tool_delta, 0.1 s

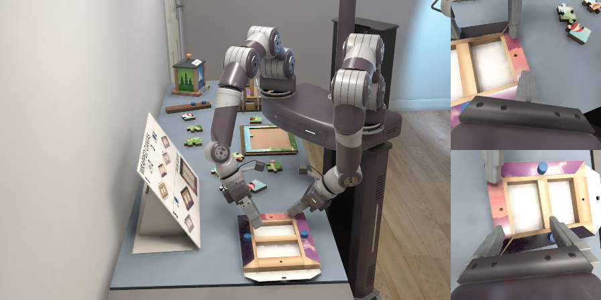R 61 844 1298, 47 86 -20, 4 -25 -97, 94. L 174 855 1346, -64 72 28, 40 1 91, 0. Base. Camera 1692, -1 43 90, 100 3 0

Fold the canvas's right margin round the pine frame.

R504501490497500501500 L496499504500499499501 B500500500
